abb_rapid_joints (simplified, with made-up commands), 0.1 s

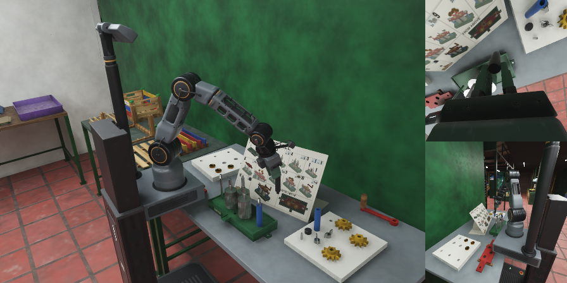R joints 53 19 108 17 41 -54, 374 -350 249, 29 -6 -95, -19 -98 0, 21. Torso joints 577. Base. Camera -403 -1252 918, 45 80 -40, 85 -51 -7
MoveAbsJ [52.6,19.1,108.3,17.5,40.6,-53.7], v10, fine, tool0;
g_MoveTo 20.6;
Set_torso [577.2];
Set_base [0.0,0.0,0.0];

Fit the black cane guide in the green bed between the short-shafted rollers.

MoveAbsJ [54.7,10.1,116.9,18.5,43.2,-60.1], v400, fine, tool0;
g_MoveTo 9.5;
